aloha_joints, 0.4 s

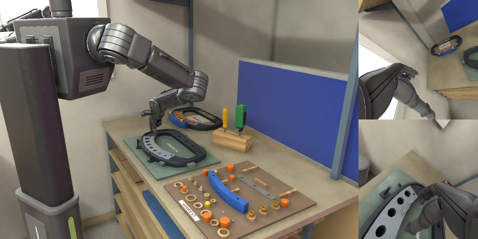R joints 57 27 -98 90 37 -35 35, 474 1 94, 0 0 -100, 64 77 0, 61, tips 15 -1 104, 16 83 105, 3 64 102, -8 33 55, -18 33 50. L joints -66 78 94 128 86 -81 27, 383 402 488, 0 0 -100, -100 0 0, 81, tips 13 10 103, 18 -89 104, 3 -90 105, -11 -90 102, -24 -88 86. Torso joints 891. Base. Camera -530 -805 609, 79 52 -33, 54 -84 -2
[-1.159, 1.369, 1.642, 2.234, 1.508, -1.410, 0.469, 1.00, 0.013, 0.010, 0.103, 0.018, -0.089, 0.104, 0.003, -0.090, 0.105, -0.011, -0.090, 0.102, -0.024, -0.088, 0.086, 0.996, 0.474, -1.711, 1.564, 0.647, -0.613, 0.603, 0.76, 0.015, -0.001, 0.104, 0.016, 0.083, 0.105, 0.003, 0.064, 0.102, -0.008, 0.033, 0.055, -0.018, 0.033, 0.050, 0.891, 0.000, 0.000, 0.000]

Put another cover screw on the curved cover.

[-1.159, 1.369, 1.642, 2.234, 1.508, -1.410, 0.469, 1.00, 0.013, 0.010, 0.103, 0.018, -0.089, 0.104, 0.003, -0.090, 0.105, -0.011, -0.090, 0.102, -0.024, -0.088, 0.086, 0.996, 0.477, -1.711, 1.567, 0.646, -0.614, 0.603, 1.00, 0.013, -0.007, 0.104, 0.020, 0.088, 0.105, 0.005, 0.087, 0.105, -0.008, 0.033, 0.055, -0.018, 0.033, 0.050, 0.891, 0.000, 0.000, 0.000]
